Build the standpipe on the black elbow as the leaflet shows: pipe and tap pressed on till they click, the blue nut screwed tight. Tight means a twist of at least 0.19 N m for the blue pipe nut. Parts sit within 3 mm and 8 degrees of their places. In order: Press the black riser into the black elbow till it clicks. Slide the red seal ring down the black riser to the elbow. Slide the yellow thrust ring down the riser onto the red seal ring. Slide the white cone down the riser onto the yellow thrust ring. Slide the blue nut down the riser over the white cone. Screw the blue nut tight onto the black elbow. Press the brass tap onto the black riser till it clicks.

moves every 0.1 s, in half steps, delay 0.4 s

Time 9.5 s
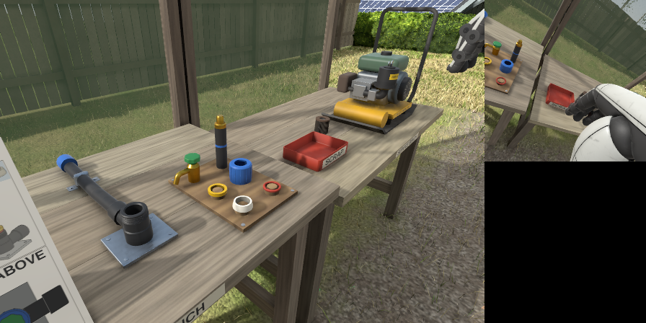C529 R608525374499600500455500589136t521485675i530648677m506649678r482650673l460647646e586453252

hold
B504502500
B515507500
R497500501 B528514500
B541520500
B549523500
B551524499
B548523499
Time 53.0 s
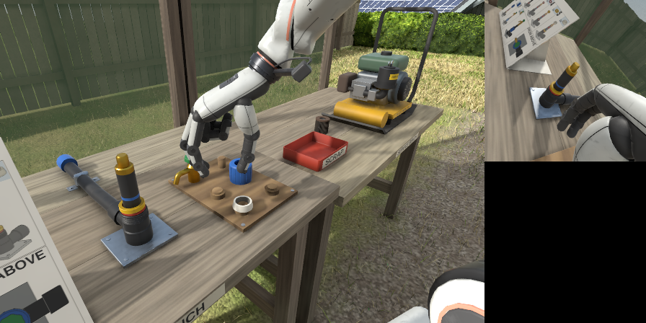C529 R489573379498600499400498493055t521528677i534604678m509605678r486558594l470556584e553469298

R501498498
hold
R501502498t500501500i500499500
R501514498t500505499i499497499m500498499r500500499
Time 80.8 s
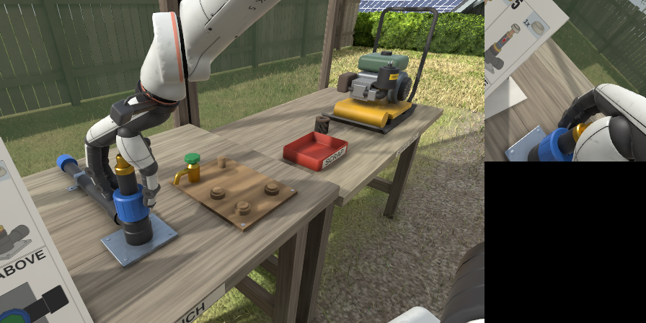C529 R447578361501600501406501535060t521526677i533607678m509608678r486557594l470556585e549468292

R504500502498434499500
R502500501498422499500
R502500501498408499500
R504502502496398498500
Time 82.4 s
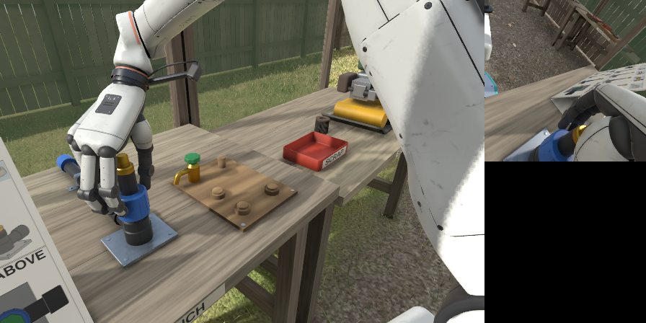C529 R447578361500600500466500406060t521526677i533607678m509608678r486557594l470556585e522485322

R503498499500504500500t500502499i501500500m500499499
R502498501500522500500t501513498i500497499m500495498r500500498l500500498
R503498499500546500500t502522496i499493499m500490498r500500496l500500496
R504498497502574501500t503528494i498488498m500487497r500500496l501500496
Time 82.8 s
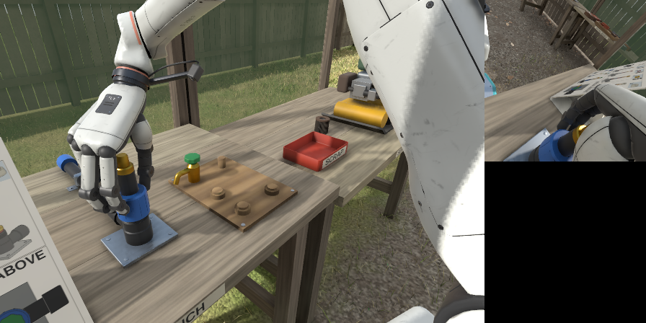C529 R447578361500600500464500407053t521528677i533602678m509603679r486557594l470556585e522485322

R504498497501596503500i498488497r500500496l501501496
R505498498503602504500i498488497m500487496r500500496l501501496
R505498498503598504500r500500496
R505498498504588502500r500501496l500501497
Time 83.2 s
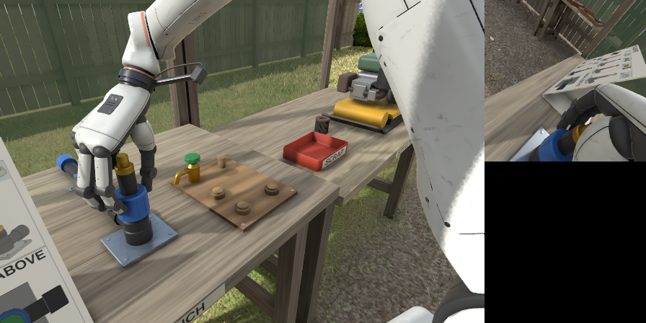C529 R447578361501600500444501417050t521530677i534601678m509602678r486557591l470556582e525482320

R505496498504572502500r500501496l500501497
R505496498504564502500
R504496500504556502500m500486496r499501497l500501497
R504496500504544502500
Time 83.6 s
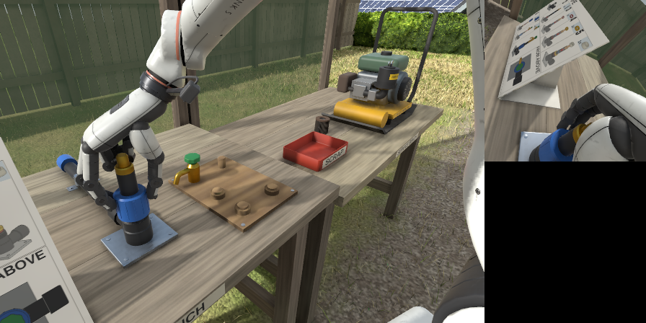C529 R447578361501600499403501477050t521531677i534601678m509602678r486557586l470557577e538473306

R505496498503538499500r499502498l500501498
R505496498503534499500
R503496499502532501500
R503496499502532501500i498486497r500502499
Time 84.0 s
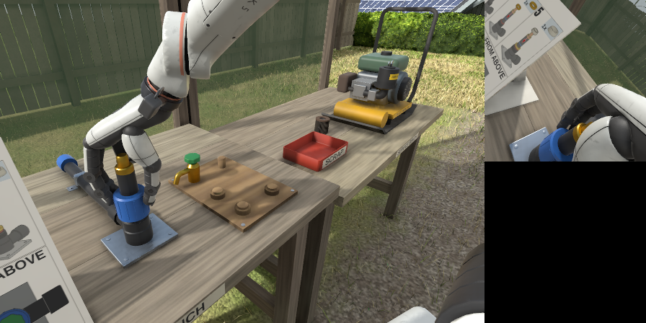C529 R447579361500600499402500517050t522531677i534602678m509603678r486558582l470558574e546469295

R503496499503532499500
R504496497503532499500
R504496497500532500500
R503496499500532500500
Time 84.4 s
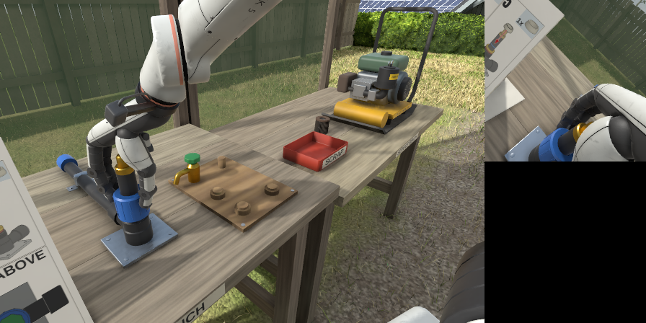C529 R447579361500600499411500546050t522531677i534602678m509603678r486559581l469559573e549468291

R504496497500532500500
R504496497503532499500
R504496497503532499500
R504496497501538498500
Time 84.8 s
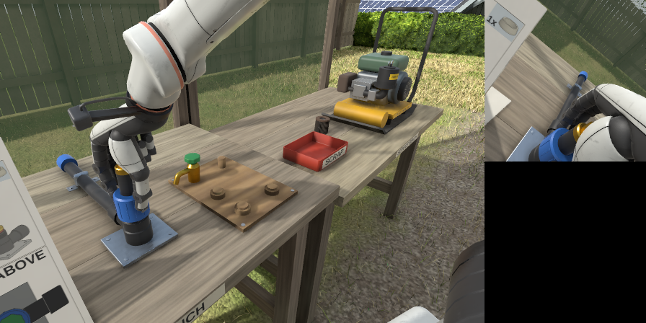C529 R447579361500600499425500566050t522531677i534602678m509603678r486561580l469559572e550468289

R503496499500550500500
R503496499500560500500
R503496499501566498500
R503496499501578498500
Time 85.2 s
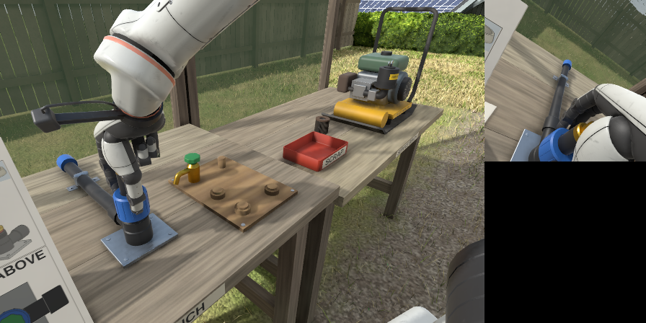C529 R447579361500600500440500580050t522532677i534602678m509603678r486561580l469559572e549468289

R504496500501590498500t500524494r500501499
R504496500501598498500
R504496500501600498500
R504496500501602498500
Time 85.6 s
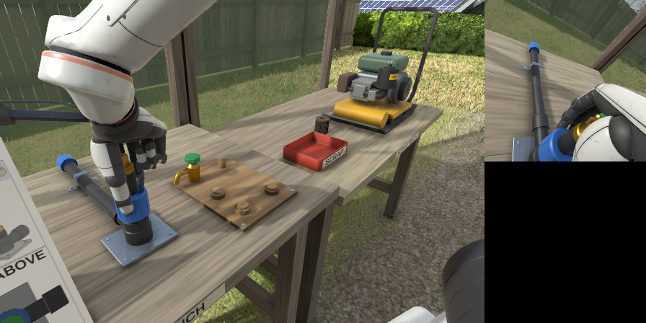C529 R447579361500600499478500598050t522531677i534602678m509603678r486561580l469559572e543469290

R504496500499602497500
R505496498498606499500
R505496498498608499500
R505496498498606499500
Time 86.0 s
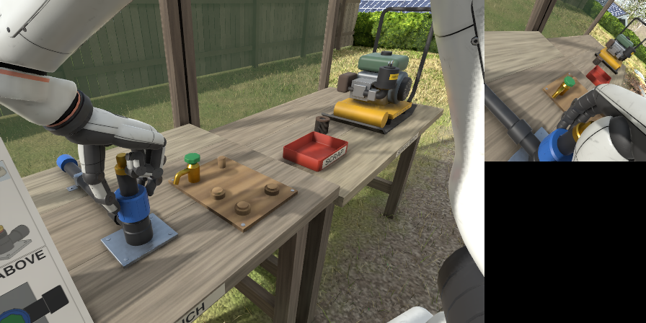C529 R447579361499600501556500583050t523531677i534602678m509602678r486561580l469559572e525475296

R505496498498606499500
R505496498498588499500
R505496498497568501500
R506496496497540501500
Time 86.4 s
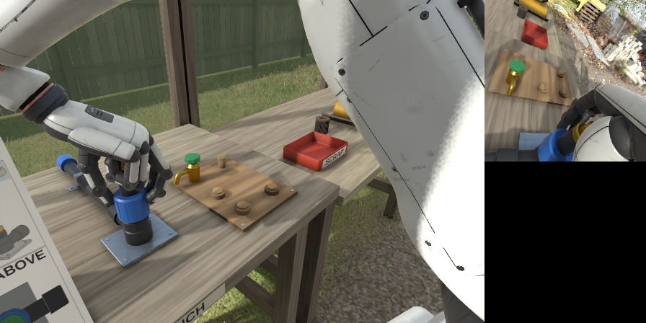C529 R446579361500600501598500518050t522530677i534601678m509602678r486561580l469559572e508487306

hold
hold
R503498499500500500500
hold
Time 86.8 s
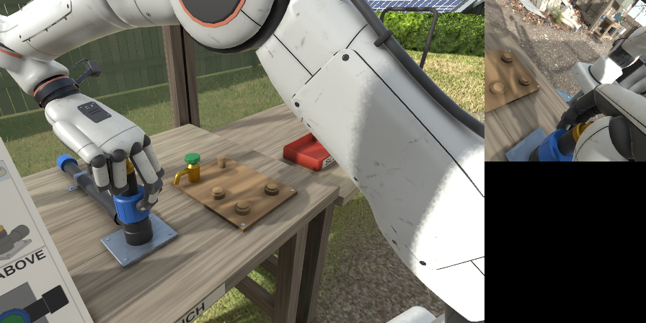C529 R447579361500600501591500459050t521530677i534600678m509602678r486561579l469559572e501496317

hold
hold
hold
R504496497500498500500t500514498i499494499m500494498
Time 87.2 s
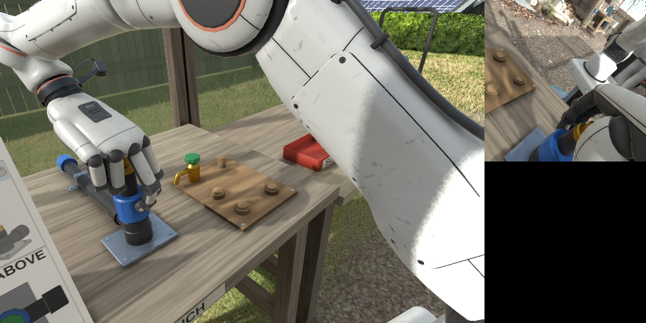C529 R447579361500600501590500456050t521530677i534601678m509602678r486561579l469559572e501497318

R504496495500496500500t499500500i501500500m500499500
R504496495500496500500t500499500i500501500m500501500
R504496497500492500500t500499500i500502500m500502500
R503496499500476500500t499499500i499503500m500503500
R503498499500454500500t499499500i500503500m500503500
R504498497498426499500t499497500i500503500m500503500
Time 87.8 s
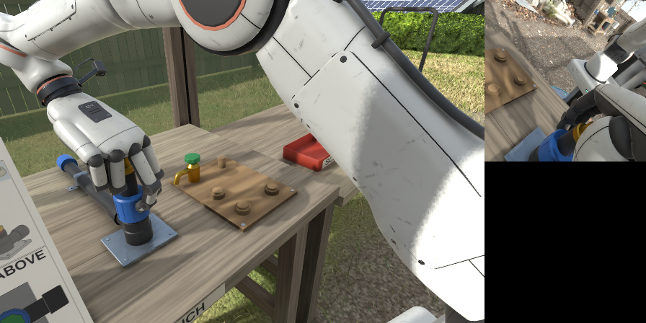C529 R447579361500600501590500457051t521529677i534601678m509602678r486561579l469559572e501497318

R503498499500406500500t499497499
R501496498500396500500t500499499i500502500m500502500r500500501l500500501
R501496498501392498500t500501500r500500504l500499502
R501496498503392499500r501496508l500497507
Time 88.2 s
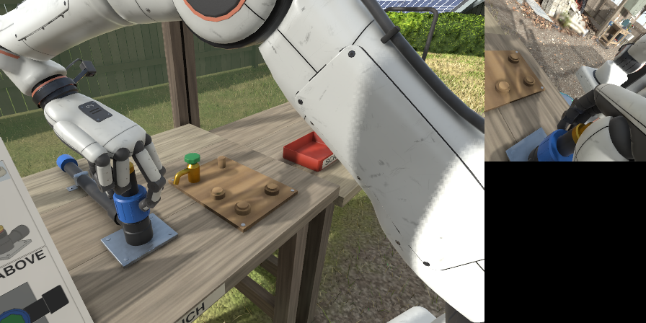C529 R447579361500600500597500475057t522526677i534604678m509605678r486561579l469559572e502495315

R501496498502396501500r500498505l501498505
R502496496502394501500t500501500r500496506l502497505
R504496497502398501500r499497505l502498504
R504496497499400502500
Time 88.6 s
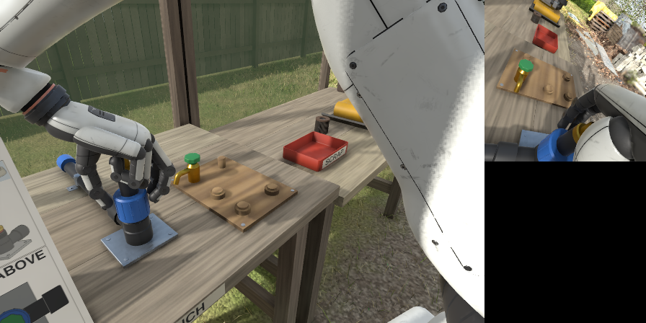C529 R447579361500600499588500548061t521524676i534607678m509607678r486561581l469559573e511484303

R504496497499402502500r500500503l500500502
R504496497501416503500r500501502l500501502
R504496500501430503500r500501502
R504498500501438503500r500501502l500501502
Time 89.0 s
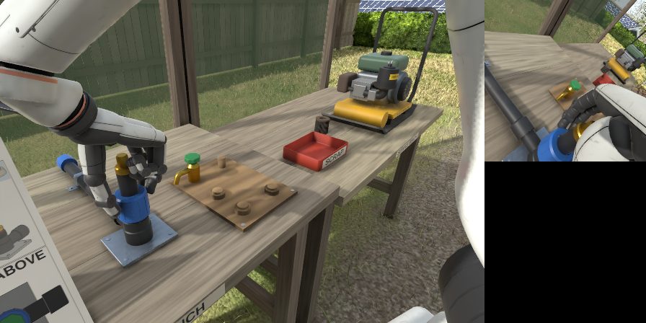C529 R447579361501600500529500596061t521525677i534607678m509608678r486556589l470555580e530473294

R504498500500444504500
R502496501498454504500
R503496504499464502500m500499500
R504496502501468503500
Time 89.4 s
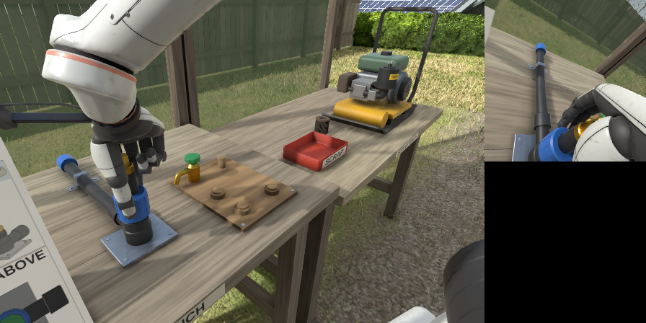C529 R447579361502600500472501596061t521525677i534607678m509608678r486556592l470555583e545469290

R504498502501470503500
R504498502499470502500
R502498501497468501500
R504498502499468502500
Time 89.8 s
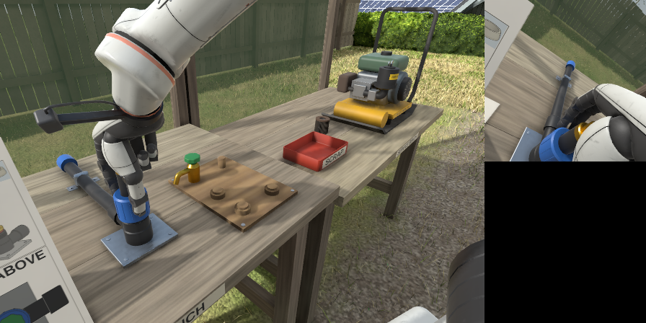C529 R447579361501600500435501576061t521525677i534607678m509608678r486557594l470556585e549468289

R504498502500468500500
R502498501500468500500
R502498501497468501500
R503500499497466501500
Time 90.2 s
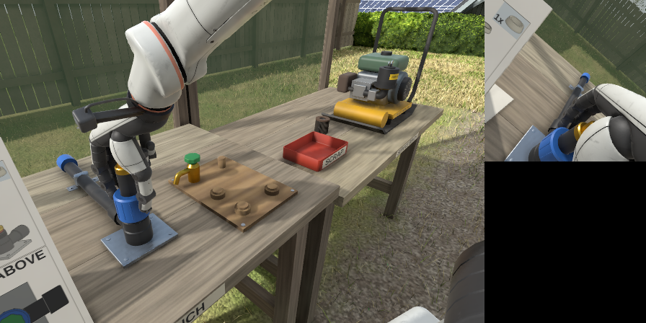C529 R447579361501600500419501558060t521525677i534607678m509607678r486557594l470556585e550468289

R502500501500466500500
R502500501500462500500
R503500499497452501500
R504498502497442501500
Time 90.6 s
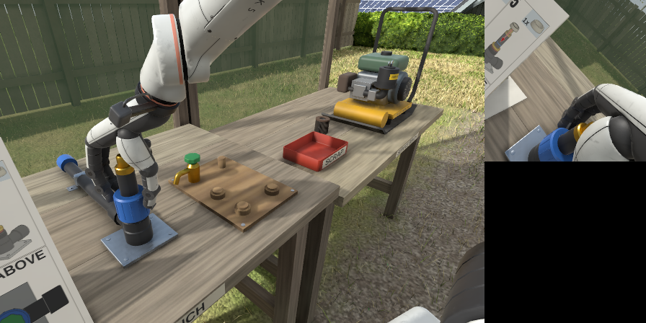C529 R447579361501600500407501537060t521525677i534607678m509607678r486557594l470556585e548469292

R504500502498434499500
R502500501498422499500
R503500499498412499500
R504500502498402499500
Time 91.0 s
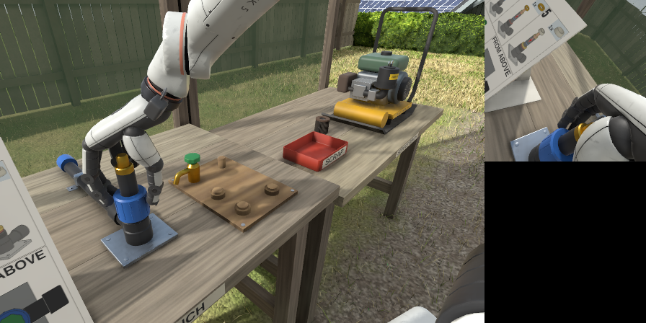C529 R447579361500600501400500507060t521525677i534607678m509607678r486557594l470556585e545470297

R504502502497396496500
R502502501498408495500
R503502499498434495500
R504500500497462496500
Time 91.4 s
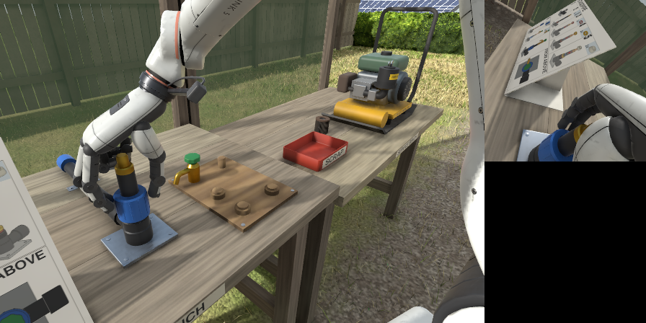C529 R447578361499600501408500460060t521525677i534607678m509607678r486557594l470556585e536474309

hold
hold
R503498499
R503498499501500498500t500501500i500499500m500498500
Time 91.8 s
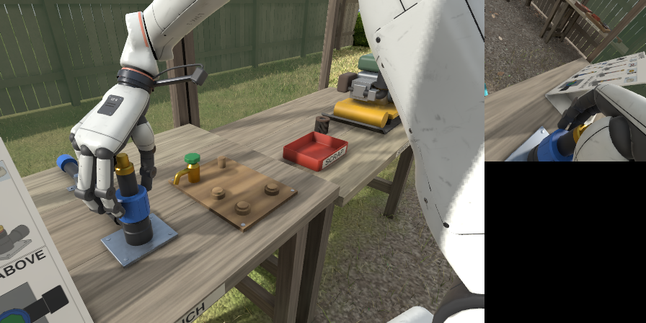C529 R447579361499600501460500408060t521525677i534607678m509607678r486557594l470556585e523484321

Rt500505500i500495500m500494500
R503498499500502500500
R503498499500504500500t500505500i500495500m500494500
Rt500499500i500495500m500500499
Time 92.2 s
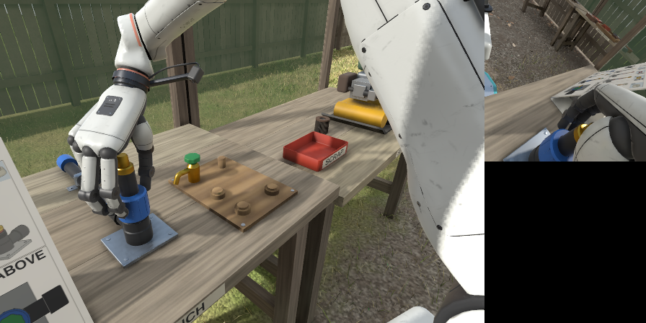C529 R447579361500600500466500406060t521525677i534607678m509607678r486557594l470556585e521485322

Ri500495500
R503498499500502500500t501508499i499497499m500495498r500500499l501500499
R504498500500516500500t502518497i499494499m500490498r500500496l501500496
R504498500502538501500t502527494i498490497m500486496
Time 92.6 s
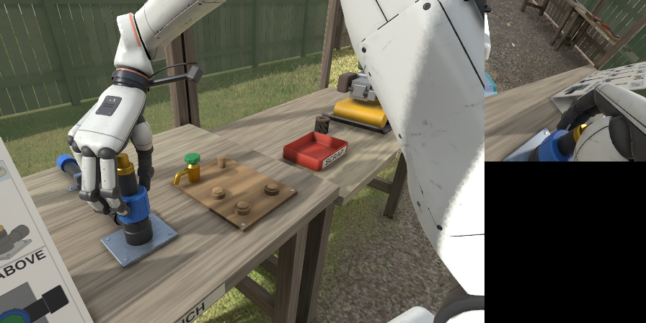C529 R447579361500600500465500406053t521528677i534602678m509603679r486557594l470556585e522485322

R503498499501566503500t502526494i498488497r500500496l501501496
R503498499501590503500m499485496r500500496l501501496
R504498500501600503500t503526494r500500496
R505496498504600502500r500501496l500501497
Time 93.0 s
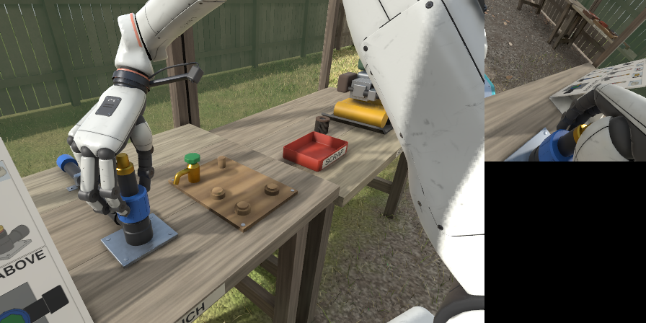C529 R447579361501600500463500407052t521528677i534600678m509602678r486557593l470556584e522484321

R504496500504592502500m500486496r499501496l500501497
R504496500503576504500
R505496498504566502500t502525495r499501496l500501497
R505496498504562502500
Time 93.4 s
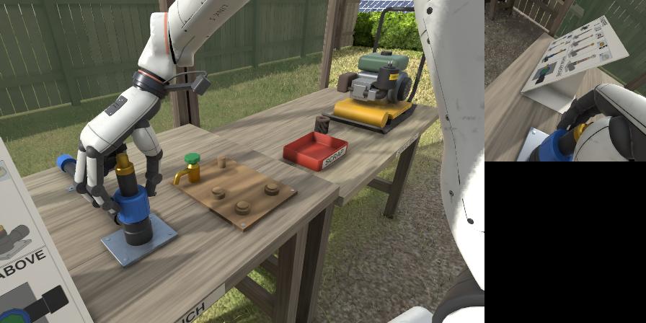C529 R447579361501600499421500439050t521530676i534600678m509602678r486557588l470557578e534476311

R505496498504548502500
R504496500503538499500m500485496r500502498l500501499
R504496500503534499500
R504496500502532501500
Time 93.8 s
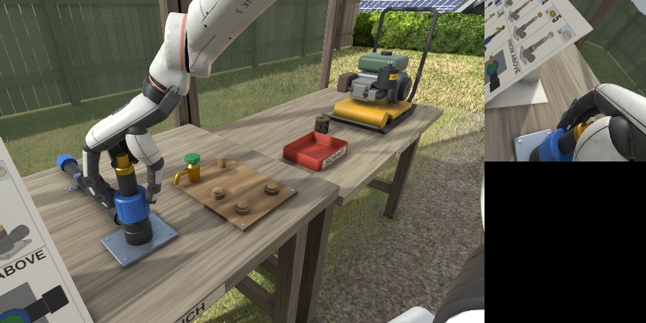C529 R446579361500600499400501504050t521531676i534601678m509603678r486558583l470558575e544470298

R504496500502532501500t501524494i499486497r500502499
R504496500503532499500
R504496497501532498500
R504496497500532500500
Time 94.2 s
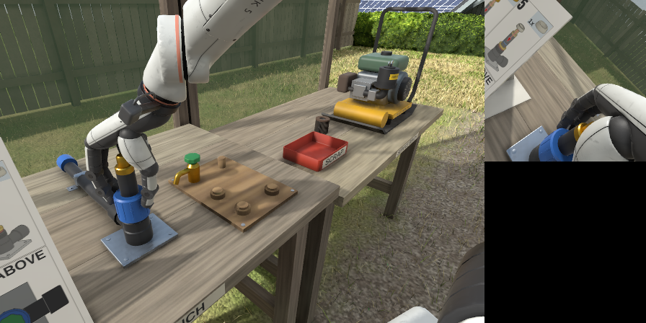C529 R446579361500600499406501533050t522531677i534602678m509603678r486559580l469559573e548469292

R504496497502532501500
R504496497500530500500
R504496497501530498500
R505496498501532498500
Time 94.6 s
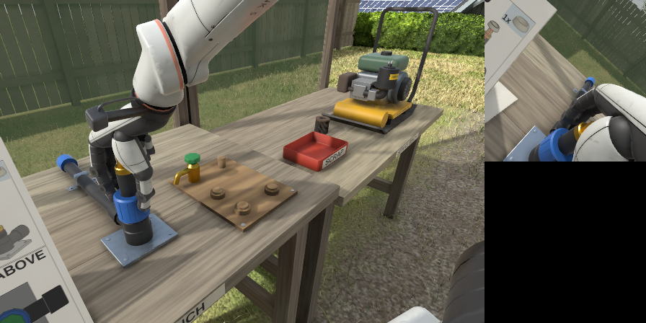C529 R447579361500600500418500557050t521531676i535602678m509603678r486561579l469560573e550468290

R505496498500534500500
R504496497500544500500
R504496497501556498500
R503496499501562498500
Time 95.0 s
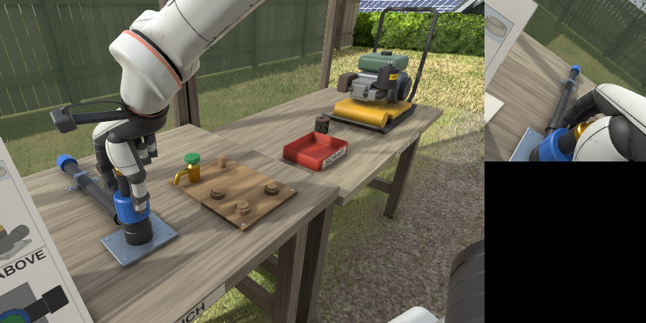C529 R447579361500600500433500575050t521531676i535601678m509603678r486561579l469560573e550468289

R504496500501570498500
R504496500501586498500
R504496500501596498500
R504496500501598498500
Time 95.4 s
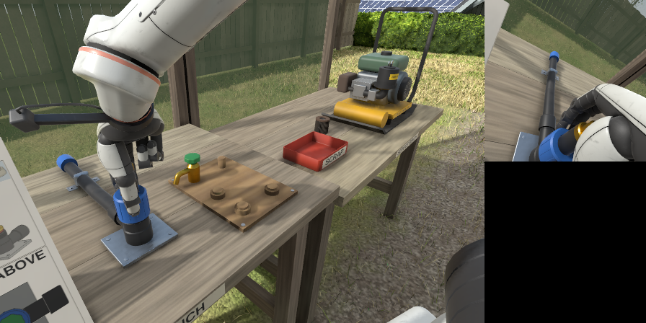C529 R447579361500600500461500592050t521531676i535602678m509603678r486561579l469560573e546469289

R504496500501600498500
R505496498498604499500
R505496498498606499500
R505496498499604497500
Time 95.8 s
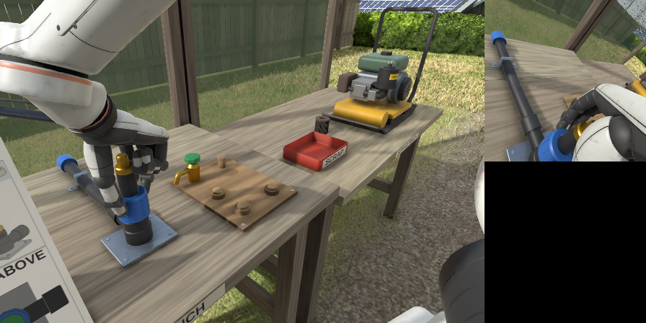C529 R447579361499600500521500598050t522531676i535601678m509603678r486561579l469560573e533472293

R505496498498606499500
R505496498498604499500
R505496498498598499500
R505496498497580501500
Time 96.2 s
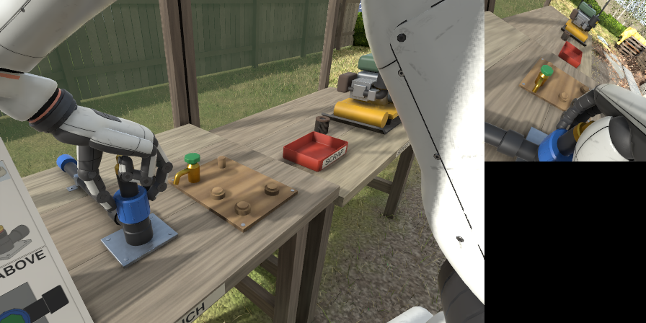C529 R447579361499600501578500563050t522530676i535601678m509602678r486561579l469560573e513482301

R506496496499554502500
R504496495499526502500
hold
R504496497
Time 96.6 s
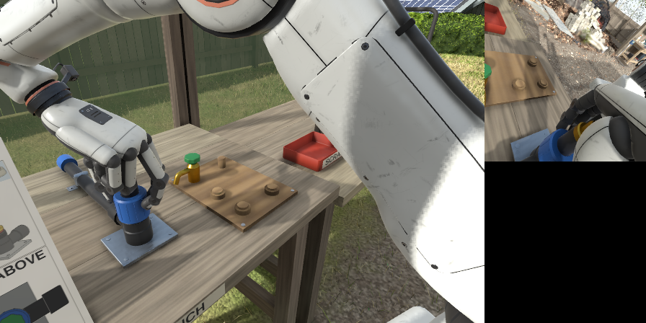C529 R447580361500600501599500489050t522530676i535600678m509602678r486561579l469560573e502494314

hold
Rt501517497i498493499m500491497
R504496497500496500500t500504500i500498500m500498500
R504496497500494500500t500499500i500501500m500501500
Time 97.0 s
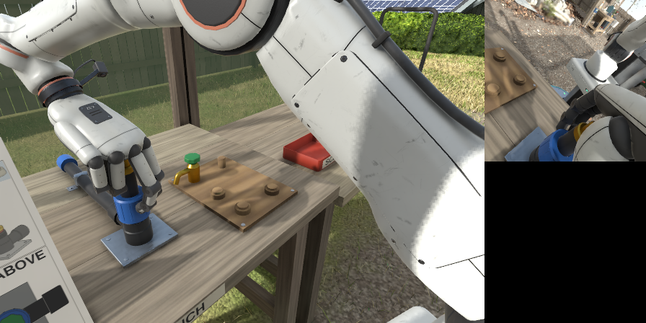C529 R447580361500600501590500456050t521529676i535600678m509601678r486561579l469560573e502497318

Rt500499500i500501500m500501500
R504498497500492500500t499499500i500502500m500502500
R504498497500472500500t499498500i500502500m500503500
R503498499500448500500t499497500i500504500m500504500
R503496499500422500500t499497500
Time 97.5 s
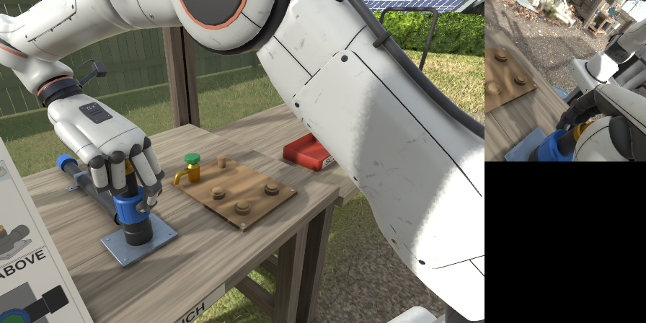C529 R447579361500600500591500458052t522528677i535601678m509602679r486561579l469560573e502497318

R503496499501402498500t500499500i500503500m500502500r500499502l500499502
R503496499501394498500t500501500l500500504
R501496498501394498500i499501500r500497508l500498505
R501496498500392500500t500502500r500498505l501497508
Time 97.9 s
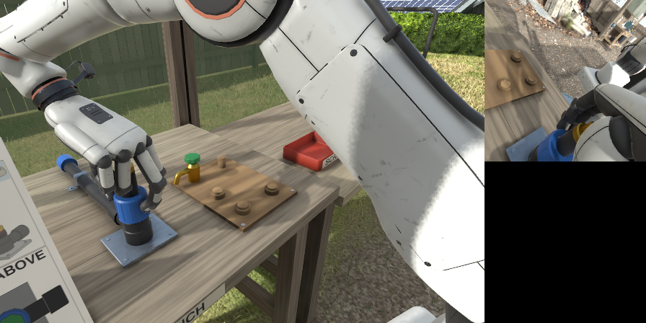C529 R447579361500600500597500477058t521525677i535604678m509606679r486561579l469560573e502494314

R502496496502394501500r500496506
R504496497502396501500r500497505l501498504
R504496497502400501500r500498504l501500502
R504498497501402503500m500500499r500500503l501500502
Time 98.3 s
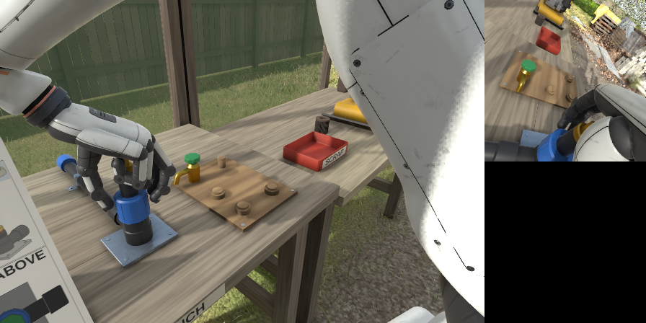C529 R447580361500600499586500551061t521525677i535607678m509608679r486559583l468559576e511483303

R504498497501404503500r500501502
R504496497501416503500r500501502
R503496499501432503500
R504498500499440502500r500501501
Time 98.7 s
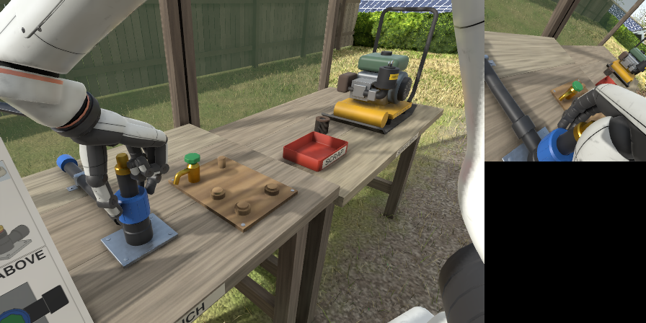C529 R447579361501600500526500597060t521526677i534607678m509608679r486555590l469555583e531473294

R504498500499446502500
R504496502501458503500
R504498502501466503500
R504498502499468502500
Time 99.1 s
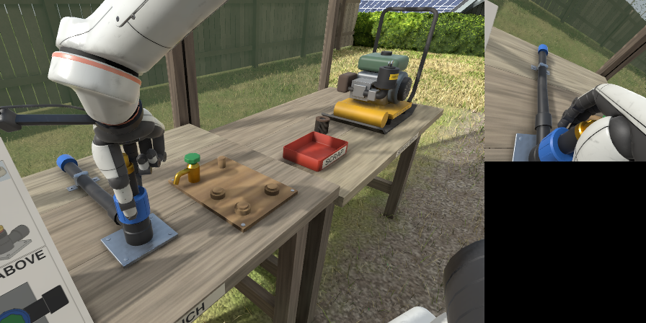C529 R447579361501600500469500595060t521526677i534607678m509608678r486556593l470556584e545469290

R504498502499470502500
R504498502499470502500m500499500
R504498502499468502500
R504498502499468502500
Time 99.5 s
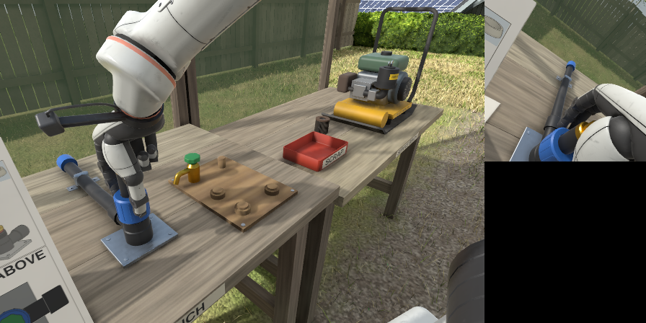C529 R447579361501600501434500575060t521526677i534607678m509608678r486557593l470556584e549468289

R502498501499468502500
R502500501498468499500
R502500501498468499500
R503500499499468502500
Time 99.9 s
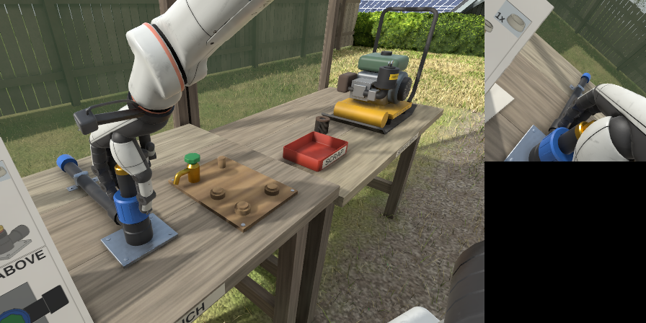C529 R447579361501600501420500560060t521526677i534607678m509607678r486557593l470556584e550468289

R503498499499466502500
R504498502498462499500
R502500501498452499500
R502500501498442499500
